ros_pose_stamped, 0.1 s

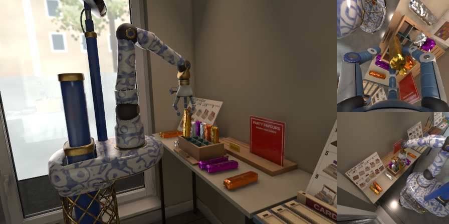R 376 28 248, 0 0 -100, 100 -1 0, 54, tips 0 -39 147, 29 15 148, -28 15 148. Base. Camera -108 -944 449, 36 92 -18, 93 -38 -5
pose: {position: {x: 0.3763, y: 0.0283, z: 0.2478}, orientation: {x: -0.709, y: -0.705, z: -0.003, w: 0.001}}
gripper: {position: 0.0536}
thumb: {thumb_x: 0.0000, thumb_y: -0.0391, thumb_z: 0.1469}
index: {index_x: 0.0295, index_y: 0.0151, index_z: 0.1480}
middle: {middle_x: -0.0285, middle_y: 0.0151, middle_z: 0.1481}
base: {forward: 0.0000, left: 0.0000, turn_left: 0.000}

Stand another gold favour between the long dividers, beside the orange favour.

pose: {position: {x: 0.3795, y: -0.0098, z: 0.2495}, orientation: {x: -0.706, y: -0.708, z: -0.003, w: 0.001}}
gripper: {position: 0.0385}
thumb: {thumb_x: 0.0000, thumb_y: -0.0398, thumb_z: 0.1468}
index: {index_x: 0.0249, index_y: 0.0139, index_z: 0.1469}
middle: {middle_x: -0.0237, middle_y: 0.0144, middle_z: 0.1471}
base: {forward: 0.0000, left: 0.0002, turn_left: 0.000}
